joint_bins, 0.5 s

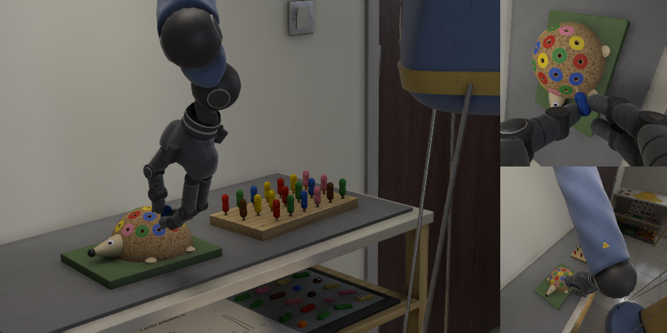R joints 92 12 -132 124 -80 -42 53, 598 -124 936, 47 -23 -85, -79 32 -52, 8, tips 0 -14 177, 15 13 178, -15 20 178. Torso joints 901. Base. Camera 55 1146 1357, 28 -93 -25, -96 -28 -3

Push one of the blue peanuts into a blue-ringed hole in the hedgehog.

135 134 124 126 145 135 113 0 128 128 128 128 128 128 128 128 128 117 128 128 128
